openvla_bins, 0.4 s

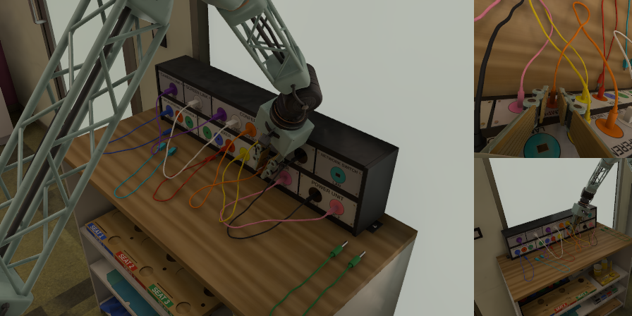R 75 25 1297, -19 53 83, -62 -72 32, 21. Base. Camera 817, 0 -83 -56

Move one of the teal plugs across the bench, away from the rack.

131 101 79 126 128 124 40 128 128 128
